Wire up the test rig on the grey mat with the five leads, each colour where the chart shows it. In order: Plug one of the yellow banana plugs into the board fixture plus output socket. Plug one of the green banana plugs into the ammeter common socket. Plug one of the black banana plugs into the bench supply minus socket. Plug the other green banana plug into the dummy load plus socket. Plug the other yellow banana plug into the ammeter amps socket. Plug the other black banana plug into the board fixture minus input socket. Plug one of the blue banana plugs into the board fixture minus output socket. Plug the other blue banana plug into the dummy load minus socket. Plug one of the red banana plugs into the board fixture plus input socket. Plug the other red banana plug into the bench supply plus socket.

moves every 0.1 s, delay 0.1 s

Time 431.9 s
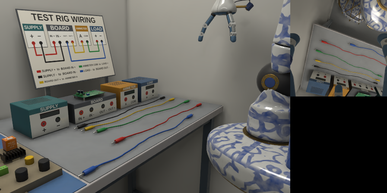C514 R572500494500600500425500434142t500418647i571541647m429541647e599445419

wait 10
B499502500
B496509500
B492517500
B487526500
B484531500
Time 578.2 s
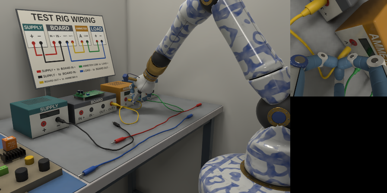C514 R484567508457579544534470589001t500490633i505503630m492506633e543472422

R497499502
R495498503t500507496i495497497m509494493
R494499504t500507495i494497496m510493492
R493500504t500508494i493496495m511493491
R494501504t500509494m512492490
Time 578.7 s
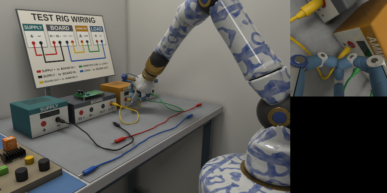C514 R483567509457579544534469589001t500490633i505503630m492506633e541473422

R494499505i493496495
R493500506e493505501
R493500506e492505501
R492501506e493505502
R493501506e494505503
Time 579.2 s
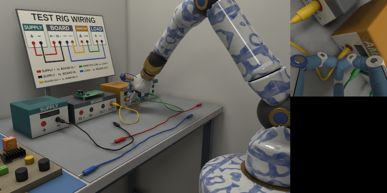C514 R481567510457579543534470589001t500490633i504502629m491505634e539475422

R493501507e494505503
R492501508
R491501508
R490501509
R489502510
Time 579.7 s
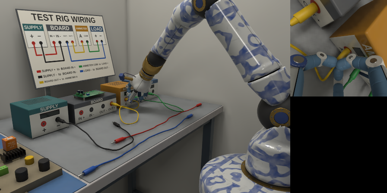C514 R480567511457579543533470589001t500489632i503501629m490505633e538475422

hold
Rt500509496i497498498m513494492
Rt500507498i501500501m510496495
hold
R492502508t500506499i502501502m509497496
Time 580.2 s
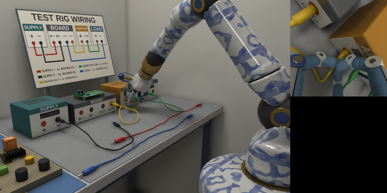C514 R479566511457579543534470589003t500487632i502501628m487506634e537476423

R497502503t500503499i505503502m507498495
R503501497t500497498i513507505m501502497
R503501496t500492498i516509506m496505498
R502500498t500491500i515509505m494504499
R502499498t500494500i509505502
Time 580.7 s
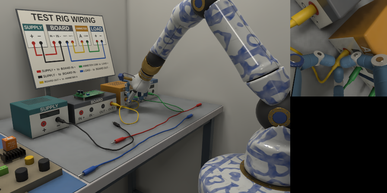C514 R480567511457579544534469589016t500482632i512507631m486508632e538475422

R503497498t500498500i507504502
R506494495i507503502
R509491489i505503502
R510487473499501500500i501500501
R508486458499502500500i498499500
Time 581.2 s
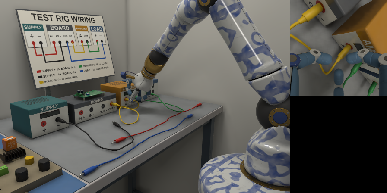C514 R483564507457579544534469589028t500479632i521512633m482511633e541472420

R500490445499504499500
R492496439499505498500
R487499437499506498500
R486499438499506498500
R485499439499506499500
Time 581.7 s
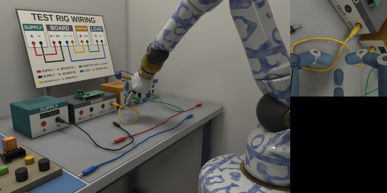C514 R481561478461580545541471587027t500479632i518510633m482511633e546465398

R485502441499506499500
R486508452499506499500
R487515468498506498500
R490517486498505498500
R494514497499504499500
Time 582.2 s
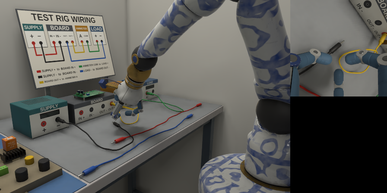C514 R474565454468582547549472582027t500479632i518510633m482511633e540470373

R498508502
hold
hold
hold
R500503501
R499506502
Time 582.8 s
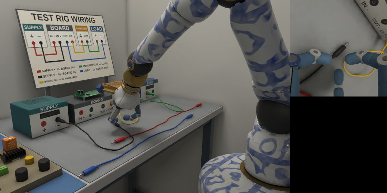C514 R473568454469582548551472581027t500479632i518510633m482511633e536473372

R498511504
R497514505
R497514506499500500500
R497511505499499499500
R498507503
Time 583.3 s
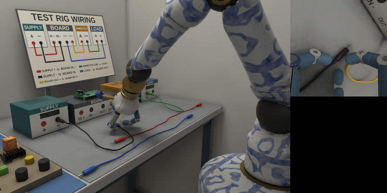C514 R472574456470583547551472581027t500479632i518510633m482511633e532475376

R499504501
hold
hold
R500502500
R500503500
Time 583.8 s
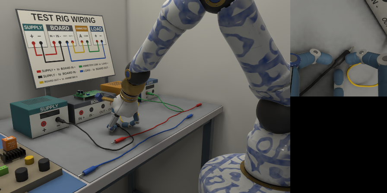C514 R471576457470583547550472582026t500479632i518510633m482511633e531475377

hold
Rt500500501
R500502501
Rt500499501
Rt500502501i497499500m502498500
R501502499t500505501i495498500m504497500
R501502498t500505500
R502503499t500505500i496497500m504497500
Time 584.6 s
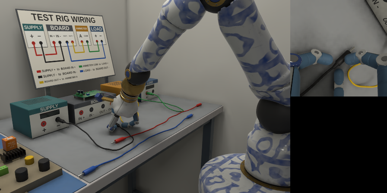C514 R471576457469583546550473582022t500481633i516510633m483510633e531475378

R502503500501500499500t500504500i496497500m504497500
Rt500504500i496497500m504497500
Rt500504500i495497500m504497500
R500503501t500505500i499500500m500499500
Rt500505500
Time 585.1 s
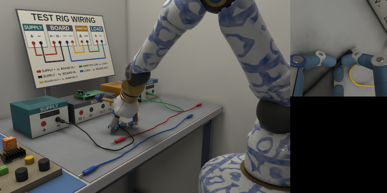C514 R471576456470583547550472582010t500487633i512506633m489507633e531475377

Rt500505500
Rt500505500
Rt500501498i497498498m503498498
Rt500503497i494496497m506496497
R501501501t500503497
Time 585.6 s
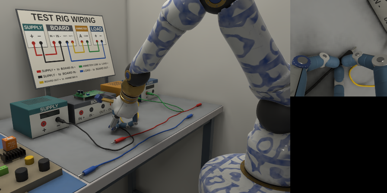C514 R471576456470583547550472582007t500493633i512508633m489508633e530475377

R500494500
R497485501t500505497m506496496
R488475508500497500500t500505496i496498498m507495495
R477470515500493500500t500506496i497498498m507494495e499498510
R470479522500489500500i496498498m508494494
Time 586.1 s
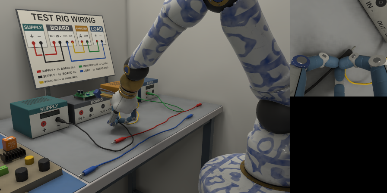C514 R469571457469583547549472583003t500492633i507504630m491507633e532475376

R467491523500485501500t500507496
R474500519500486501500t500507495i496497497m508493493
R485503512500490501500t500508494i495496496m509492492
R493503505t500509494i493496496m510492492
Rt500508494i495496496m509492492
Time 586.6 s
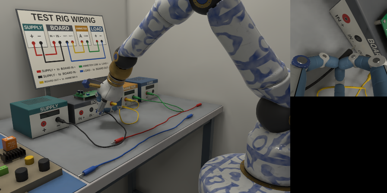C514 R456566467461583539530472591002t500492633i506504630m491507633e529475390

Rt500507496i496497498m508493494
Rt500507495
hold
R500500499500499500500i496497497
R499500499501498501500
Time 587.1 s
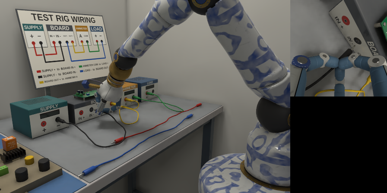C514 R455566468460583539530472591002t500493633i506504630m491507633e529475392

R498499500502497503500
R497499501502497503500
R497499500502497503500
R497501501
R498502503
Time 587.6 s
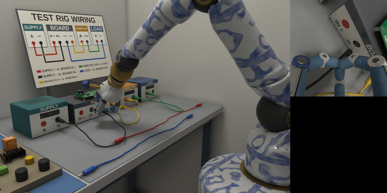C514 R454566467455580539526470592002t500493633i506504630m491507633e531473394

R498503504
R499503505
R499503505
R498503504
R497501503
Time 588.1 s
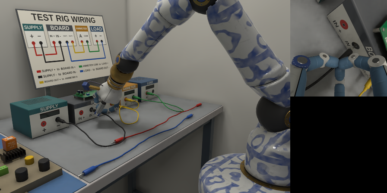C514 R453567469454580539526470592002t500493633i506504630m491507634e530474397

R497499502
R496498503t500508495m509492493
R494499504t500509494i495496496m510492492
R494500504t500509493i493495495m511491491
R495500504t500510493m511491490
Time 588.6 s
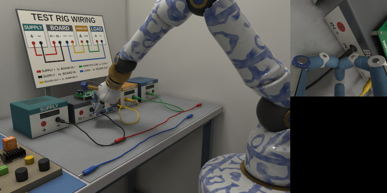C514 R451567471454580539526470592001t500493634i506504630m491507634e528475397

R494500505
R493500506
R493500506
R493500506
R492501506
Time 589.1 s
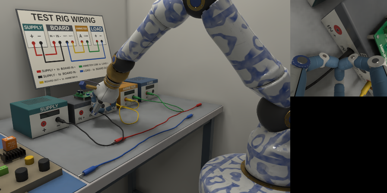C514 R449567472454580539526470592001t500492633i505504630m491507634e527476398

R491501507
R490501508
R489501509
R489502510
R489502510
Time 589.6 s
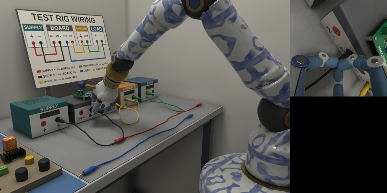C514 R449567472454580539526470592003t500491633i504504629m488506633e526477398

hold
R489502509
R498502502
hold
R498503503500500500500
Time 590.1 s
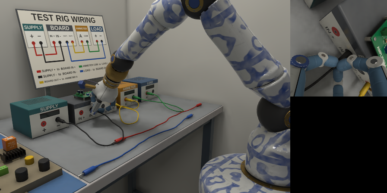C514 R449567472454580539526470592002t500491634i503504629m488507633e526477398

hold
hold
hold
R499501501t500509493i498497497m513493491
R502500499t500501496i505501500m505497495
Rt500491499i512505503m496502498
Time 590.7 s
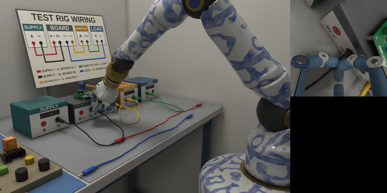C514 R449567472454580539526470592002t500491633i503504629m490507633e527477398

R501500500t500487501i514506504m492504500
R502499498t500488501i513506504m490505501
R503497497t500494500i507504502m494503501
R505494495
R505493492
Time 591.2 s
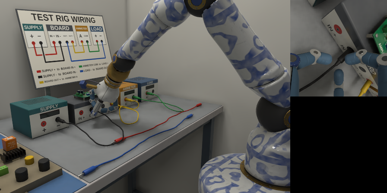C514 R450566471454580539526470592027t500479633i518510633m482511632e528476397

R506493481501496500500
R508494470501491500500
R510496461500484500500
R510498457499479499500
R510499456499476499500
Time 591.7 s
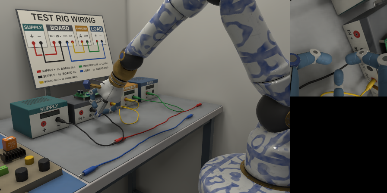C514 R454564457448580532511469595027t500478632i518511633m481511632e537469395

R509500456499475499500
R509500456499474499500
R509500455499474498500
R509500455499474498500
R509500455499474499500
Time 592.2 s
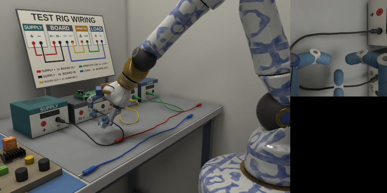C514 R459564433442581507468469590027t500478632i518511633m481511632e552463401

R509500456499475499500
R509500455499475499500
R509500455499474499500
R508500455500474499500
R507501456500474499500
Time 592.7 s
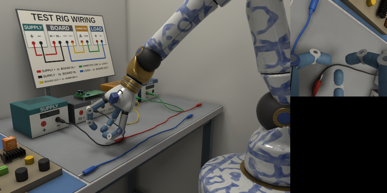C514 R463564409446582481431470566027t500478632i518511633m481511632e557462401

R507503458500474499500e493502496
R505506466500475499500
R502508474500477499500
R499509485500481499500
R498508493499487499500
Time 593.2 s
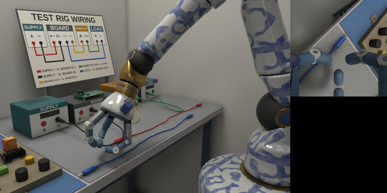C514 R466567390460583461409471530027t500478632i518511633m481511632e553463400

R499504498499493500500
R499501499
R500500499500500500500
R500500500
hold
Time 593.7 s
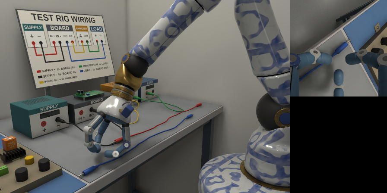C514 R466568389464583457407471522027t500478632i518511633m481511632e549465402

R500500500
R499503498
R499506496
R498510495
R496512494
R496512494499499500500
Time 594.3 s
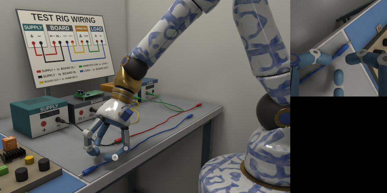C514 R465571388464583457407471522027t500478632i518511633m481511632e547465402

R497510495
R498507497
R499504497500500499500
hold
hold
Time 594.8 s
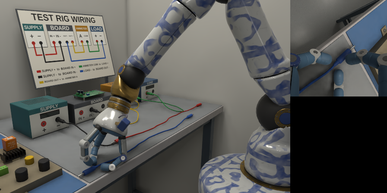C514 R464576385465583456406472522027t500478632i518511633m481511632e543467403

hold
R499501500t500506500i496497500m504498500
R499503500
R500503500i496497500m504498500
R500504500t500504500i495497500m504497500
Ri495498500
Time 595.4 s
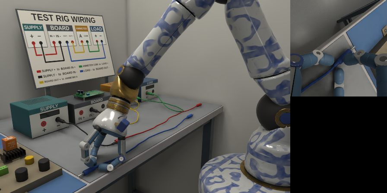C514 R464576385465583456406472522019t500483632i515508633m485510632e542468403

Rt500504500i495498500m503497500
Rt500505500i498499500m503496500
Rt500505500i499500500m504497500
Rt500505500m504497500
Rt500505500i499501500m504497500
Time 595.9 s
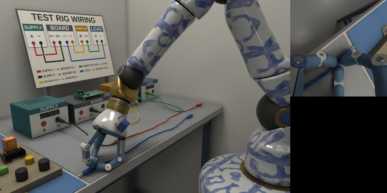C514 R463576385465583456406472522009t500489633i512506632m489507632e542468403

Rt500500499i499500500m500499500
Rt500503497i494497497m505496496
R499502499t500504497i493497497
R500496500
R500488500500501500500m506496496
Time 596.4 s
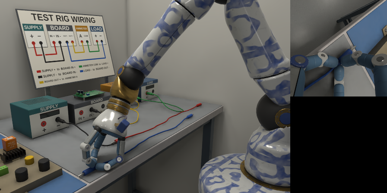C514 R463576385465583456406472522006t500490633i511506631m491506633e542468403

R501476504500504500500i496498498
R501467510500509500500t500505496i497498498m507494494
R501467526500516500500t500506496i497498498m508494494
R502474541500522500500
R503486552500525500500
